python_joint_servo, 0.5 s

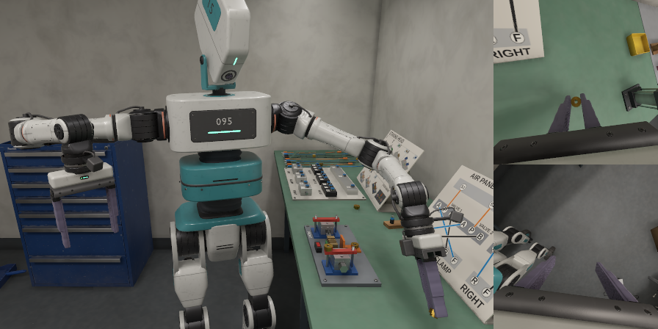R joints 95 83 -85 123 -84 98 15, 345 -369 209, 0 0 -100, 44 -90 0, 100. L joints 57 51 -60 78 -122 62 -86, 639 385 68, 48 1 -88, 82 -35 45, 24. Torso joints 393. Base. Camera 1150 -167 602, -93 22 -29, 23 97 -2
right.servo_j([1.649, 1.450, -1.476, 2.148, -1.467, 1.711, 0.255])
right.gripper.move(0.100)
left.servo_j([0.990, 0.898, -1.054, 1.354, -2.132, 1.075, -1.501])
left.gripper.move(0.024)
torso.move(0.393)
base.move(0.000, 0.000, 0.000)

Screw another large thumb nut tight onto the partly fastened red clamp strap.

right.servo_j([1.650, 1.450, -1.476, 2.149, -1.468, 1.712, 0.256])
left.servo_j([0.843, 1.038, -0.867, 1.553, -1.939, 1.178, -0.600])
left.gripper.move(0.012)
